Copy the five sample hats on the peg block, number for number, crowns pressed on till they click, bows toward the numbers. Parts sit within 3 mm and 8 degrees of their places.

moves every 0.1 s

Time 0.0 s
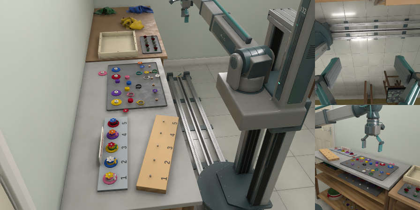C536 R548656705500600500488500599096e556605682

R500500500500500500460
R493501497500500500460
R483502494500501500460
R467506488500502500460
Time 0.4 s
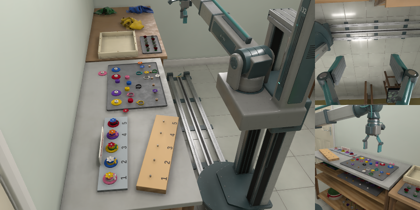C536 R545657704500600500489500599077e554605681

R452512483500503500460
R443520480500504500465
R440526478500504500500
R442531479500504500500
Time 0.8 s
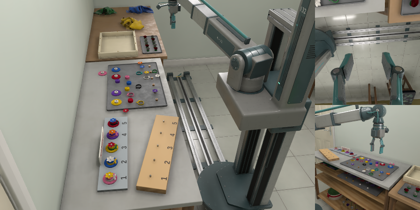C536 R526664698500600500493500600052e539610676

R444535479500504500500
R446537480500504501500
R446539481500504501500
R447539481500504501500
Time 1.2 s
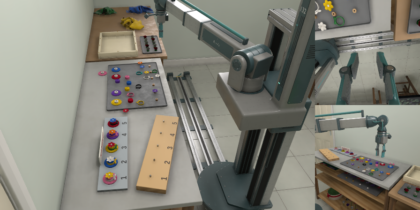C536 R507677691500600500498500600035e522621670

R447540481500504500500
R447540481500504500500
R447540481500504500500
R446538481500504501500
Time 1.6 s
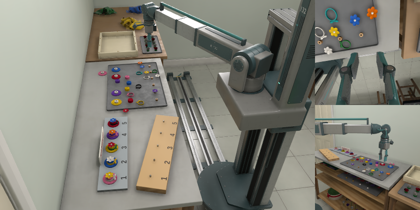C536 R488691685501600500503500600035e505633665

R445536480500504501500
R443532479500504501500
R441528478500504501500
R439522478500504500500
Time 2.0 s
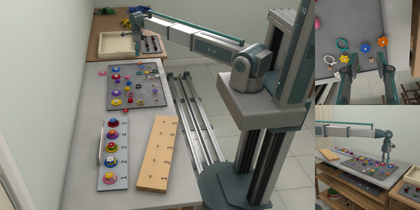C536 R468702678500600500508500600035e488643660

R438515478500504500500
R437510477500504500500
R436508477500504501500
R435508476500504501500
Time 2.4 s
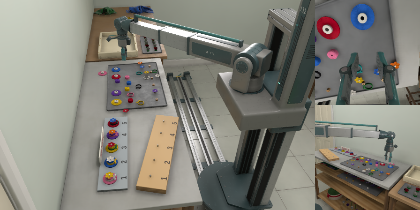C536 R446706670500600500513500599035e467647654

R435509477500504501500
R438509477499503500500
R441508479499503500500
R449506482
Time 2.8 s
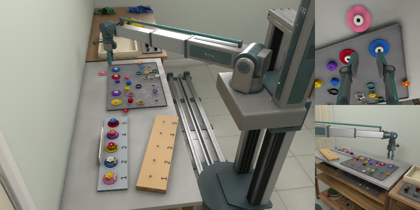C536 R424709663501600500517500599035e447650649

R459504485500502501500
R473502490
hold
hold
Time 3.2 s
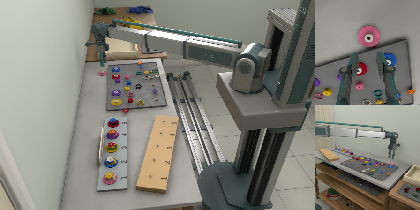C536 R415709659500600500518500598035e436651645

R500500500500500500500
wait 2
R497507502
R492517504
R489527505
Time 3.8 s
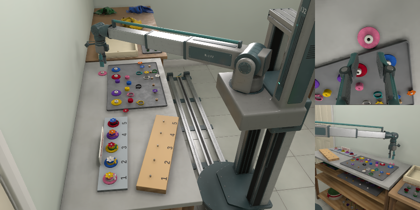C536 R414711660500600500518500598035e435653646

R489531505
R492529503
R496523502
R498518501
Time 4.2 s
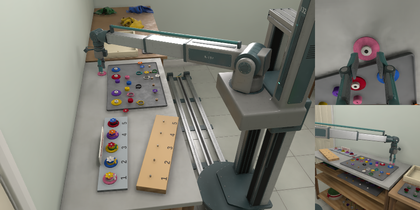C536 R411721661500600500518500598035e432662647

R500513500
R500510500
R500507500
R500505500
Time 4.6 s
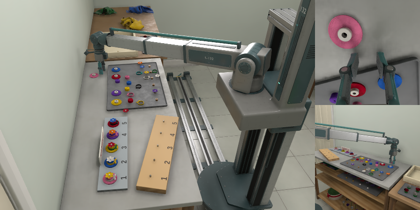C536 R411725661500600500518500598035e432665648

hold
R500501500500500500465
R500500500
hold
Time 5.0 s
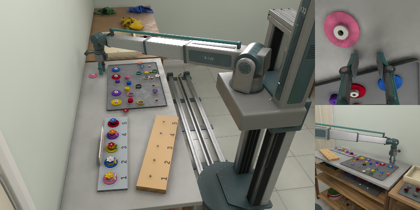C536 R411726661500600500518500598035e432666648

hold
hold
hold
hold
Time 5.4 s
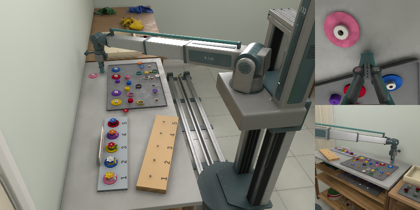C536 R411726661500600500518500598000e432666648

hold
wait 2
R500489500
R498479499500500500535
R488472493
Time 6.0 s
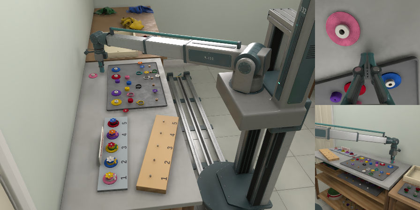C536 R411723661500600500518500598000e432663647

R476474486
R463483480
R459492478
R470497484
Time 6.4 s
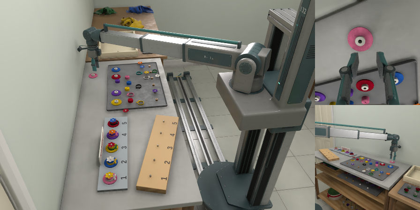C536 R401716656500600500518500598035e422657643

hold
hold
R500500500
hold
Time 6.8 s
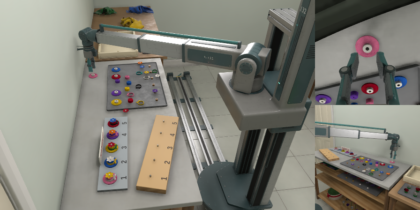C536 R397716654500600500518500598035e418657641

hold
hold
R500510500
R500520500
R500526500
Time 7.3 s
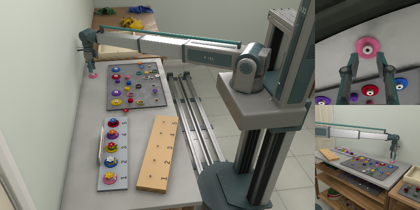C536 R397719654500600500518500598035e418660641

R500524500
R500517500
R500510500
hold
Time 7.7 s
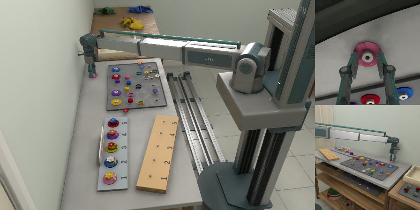C536 R397725654500600500518500598035e418666641

R500502500
R500501500500500500465
hold
hold
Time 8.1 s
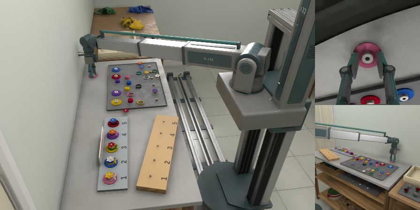C536 R397726654500600500518500598031e418666641

hold
hold
hold
hold
hold
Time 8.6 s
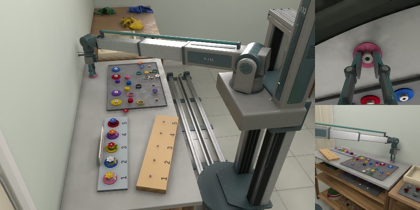C536 R397726654500600500518500598022e418666641

R500489500
R500477499
R502463495
R506456488
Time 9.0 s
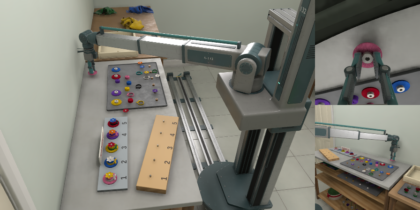C536 R397718653500600500518500598022e418660641

R512454475
R518456463
R523466451
R525476444
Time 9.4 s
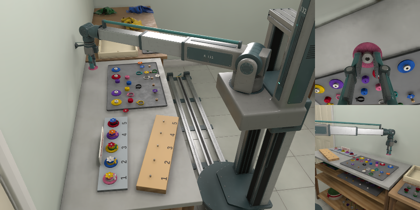C536 R403704640500600500518500598022e424647630

R527488440
R528495439
R529499438
R528500438
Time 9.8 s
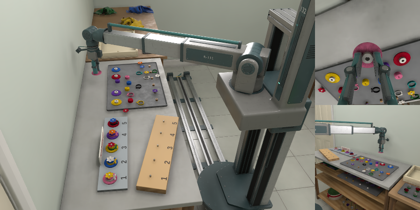C536 R413702618500600500518500598022e434644610

R528500438
R528500438
R529500439
R529500439
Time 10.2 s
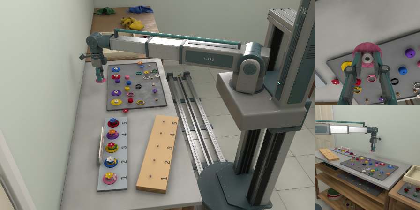C536 R422701597500600500518500598022e444644590

R528500439
R528500438
R528500438
R528500438
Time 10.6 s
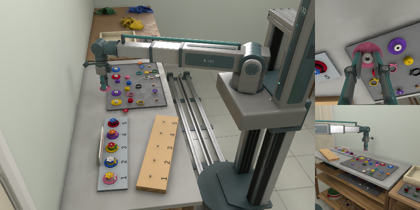C536 R432701575500600500518500598022e455644571

R529500439
R529501439
R529501439
R528500438
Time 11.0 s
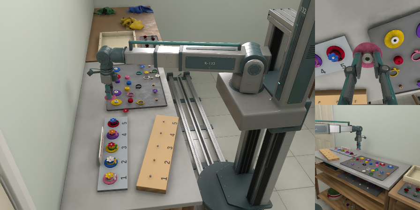C536 R441702553500600500518500598022e465644552

R528500438
R528500438
R529500439
R529500439
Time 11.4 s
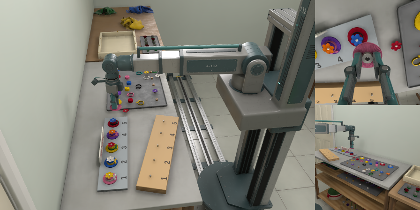C536 R451702532500600501518500598022e475644534

R529500439
R528500438
R528500438
R528500438
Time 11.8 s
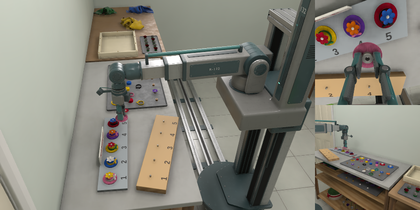C536 R460702510500600501518499598022e484644516

R529500438
R529500439
R528500439
R528500439
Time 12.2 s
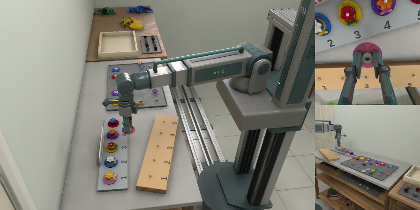C536 R470702488500600501518499598022e493644498

R528500438
R529500438
R528500438
R528500439
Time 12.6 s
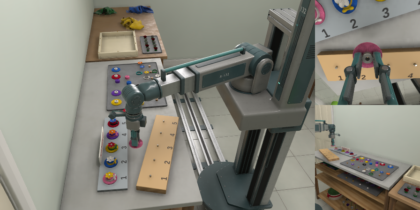C536 R480702467500600501518499598022e501644480

R527500442
R525500446
R521500455
R516500465
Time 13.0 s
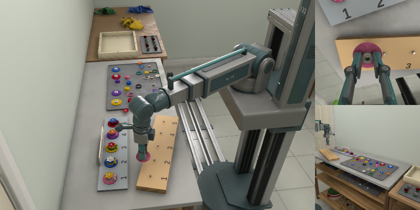C536 R488702449500600501518500598022e508644464

R509500480
R504500491
hold
hold
hold
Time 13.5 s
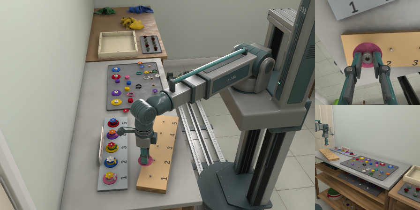C536 R489702445500600500518500598022e510644460

R506510493
R511520486
R514529483
R512529486
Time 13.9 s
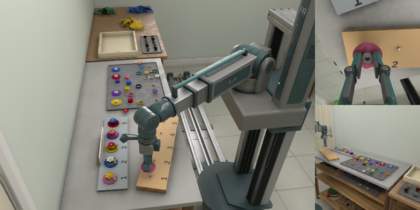C536 R493708441500600500518500598022e512648457

R507527492
R503522496
R501517499
R500512500
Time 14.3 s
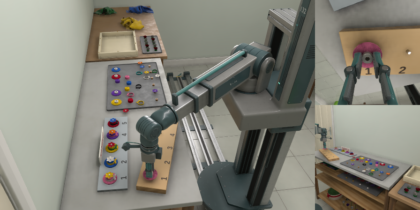C536 R494716439500600500518500598022e513655455

R500510500
R500508500
R500507500
R500505500
